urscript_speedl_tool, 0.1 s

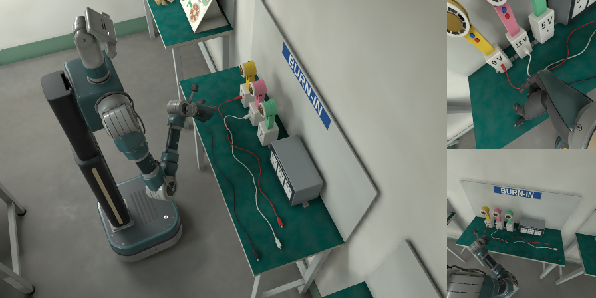R -75 1514 1196, 7 57 82, 86 37 -34, 16, tips 15 25 124, 15 69 125, 6 43 74, -10 40 66, -21 39 59. Base. Camera 2396, 0 84 54, 100 0 0

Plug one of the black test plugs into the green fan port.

speedl(in_tool([-0.030, -0.066, 0.042, 0.23, -0.14, -0.62]), a=5)
rq_move(214)
set_thumb([0.000, 0.000, 0.000])
set_index([0.000, 0.000, 0.000])
set_middle([0.000, 0.000, 0.000])
set_ring([0.000, 0.000, 0.000])
set_little([0.000, 0.000, 0.000])
set_base([0.000, 0.000, 0.00])
